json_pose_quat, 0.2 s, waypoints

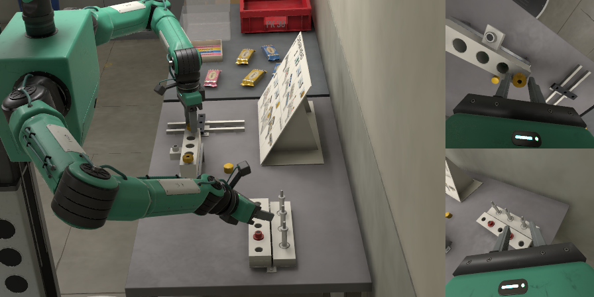R 575 -238 159, 62 51 -60, 64 -77 0, 42. L 379 250 138, 0 0 -100, -34 94 0, 38. Base. Camera 558 -1699 1195, -4 86 -51, 100 2 -5
{"right": {"position": [0.575, -0.238, 0.159], "rotation": [0.150, -0.843, -0.302, -0.419], "gripper": 0.042}, "left": {"position": [0.379, 0.250, 0.138], "rotation": [0.000, 0.171, -0.985, -0.001], "gripper": 0.038}, "base": [0.000, 0.000, 0.000]}

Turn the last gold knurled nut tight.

{"right": {"position": [0.575, -0.238, 0.158]}, "left": {"position": [0.379, 0.251, 0.138], "rotation": [0.001, 0.392, -0.920, -0.001]}}
